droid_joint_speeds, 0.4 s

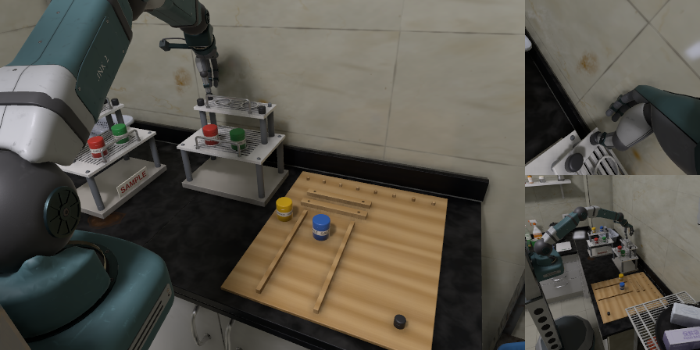R joints -7 56 56 29 0, 817 112 260, 3 0 -100, 99 13 3, 34, tips 16 22 125, 23 71 126, 6 71 126. Torso joints 712. Base. Camera -147 -313 601, 81 24 -53, 25 -97 -6

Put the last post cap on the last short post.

[0.04, -0.23, 0.15, 0.09, 0.01, 0.64, -0.002, 0.010, 0.000, 0.000, 0.000, 0.000, 0.000, 0.000, 0.000, 0.001, 0.000, 0.000, 0.000]
